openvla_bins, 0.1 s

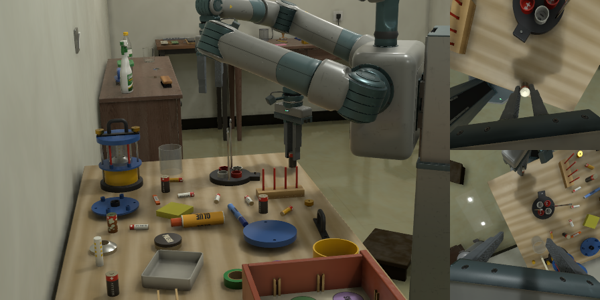R -46 -207 2085, 1 97 26, -39 24 -89, 116. L 220 16 2088, 3 96 29, -61 -22 76, 25. Base. Camera 688, -3 -96 -30

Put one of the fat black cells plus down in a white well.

132 122 122 110 133 136 207 126 111 122 131 126 126 29 128 128 128
